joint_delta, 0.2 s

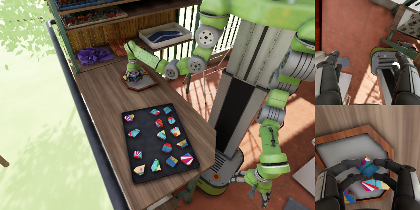R joints 75 9 35 65 125 141 79, 204 -651 42, 0 1 -100, 88 -48 0, 25, tips 18 -21 130, 18 19 131, -18 20 131, -18 -16 131. L joints 16 -31 62 79 56 -143 129, 396 290 39, 0 0 -100, 0 -100 0, 126, tips 18 74 147, 18 -74 147, -18 -74 147, -18 74 147. Torso joints 682. Base. Camera 875 202 872, -51 -48 -72, -68 73 -1

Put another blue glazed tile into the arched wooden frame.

R560608417449537442625485t500508497i500487493m500486493r500513493 L499500500500499500500500 B500500500
